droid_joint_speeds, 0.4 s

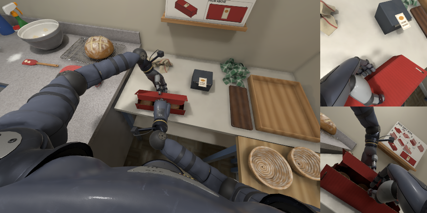R joints 9 5 -68 105 -58 -66 69, 437 96 86, 63 10 -77, 76 12 64, 0, tips 15 37 124, 16 56 125, 6 43 75, -10 40 66, -21 39 59. L joints 60 33 -72 70 97 -71 34, 532 101 83, -67 -45 -59, -73 26 63, 64, tips 16 -7 125, 21 -85 125, 4 -86 125, -13 -86 122, -28 -89 109. Torso joints 780. Base. Camera 116 16 635, 49 12 -86, 23 -97 0

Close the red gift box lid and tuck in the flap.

[-0.04, 0.03, -0.06, 0.04, -0.01, -0.06, 0.01, 0.96, 0.000, 0.000, 0.000, 0.000, 0.000, 0.000, 0.000, 0.000, 0.000, 0.000, 0.000, 0.000, 0.000, 0.000, 0.000, -0.01, 0.03, -0.01, 0.07, -0.03, 0.03, 0.03, 0.36, 0.000, -0.002, -0.002, 0.000, 0.000, 0.000, 0.000, 0.000, 0.000, 0.000, 0.000, 0.000, 0.000, 0.000, 0.000, 0.001, 0.000, 0.000, 0.000]
